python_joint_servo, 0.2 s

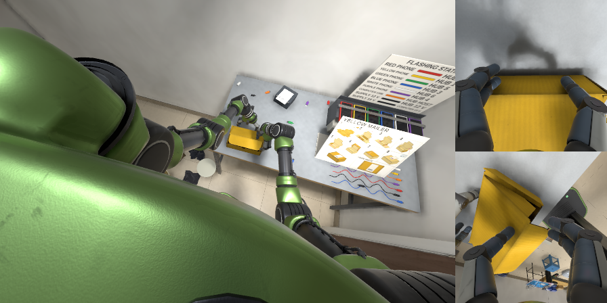R joints -27 11 81 23 -59 153, 508 60 970, -11 7 -99, -63 -78 2, 54, tips 0 -36 145, 12 35 146, -12 35 147. L joints 4 28 40 43 -69 77, 613 186 876, 3 1 -100, 15 -99 0, 99, tips 0 59 145, 12 -57 147, -12 -58 147. Torso joints 835. Base. Head 30 69. Camera 84 30 1815, 31 18 -93, 50 -86 0
right.servo_j([-0.480, 0.200, 1.414, 0.406, -1.037, 2.670])
right.gripper.move(0.054)
right.move_thumb(0.000, -0.036, 0.145)
right.move_index(0.012, 0.035, 0.146)
right.move_middle(-0.012, 0.035, 0.147)
left.servo_j([0.064, 0.490, 0.697, 0.751, -1.201, 1.352])
left.gripper.move(0.099)
left.move_thumb(0.000, 0.059, 0.145)
left.move_index(0.012, -0.057, 0.147)
left.move_middle(-0.012, -0.058, 0.147)
torso.move(0.835)
base.move(0.000, 0.000, 0.000)
head.move(0.527, 1.199)

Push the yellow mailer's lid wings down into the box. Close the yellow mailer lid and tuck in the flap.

right.servo_j([-0.531, 0.220, 1.408, 0.281, -1.056, 2.865])
right.gripper.move(0.053)
right.move_thumb(0.000, -0.035, 0.145)
left.servo_j([0.064, 0.489, 0.695, 0.754, -1.196, 1.347])
left.gripper.move(0.100)
left.move_index(0.012, -0.058, 0.147)
left.move_middle(-0.012, -0.059, 0.147)
head.move(0.525, 1.198)
